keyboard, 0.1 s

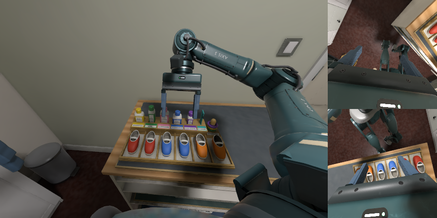R 48 213 269, -5 86 -51, -100 -1 9, 85. L -342 209 83, 0 100 0, 90 0 43, 110. Base. Camera 461, 0 58 81, 100 0 0

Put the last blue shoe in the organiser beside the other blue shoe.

-
